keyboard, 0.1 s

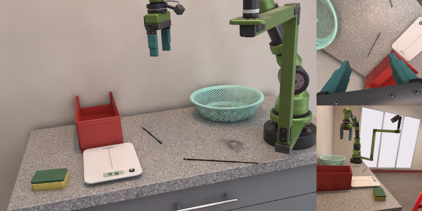R -8 219 1155, 0 100 1, -46 1 -89, 82. Camera 540, -2 34 94, 100 7 0

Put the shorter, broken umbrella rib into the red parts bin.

> a2 f8 q4 x40
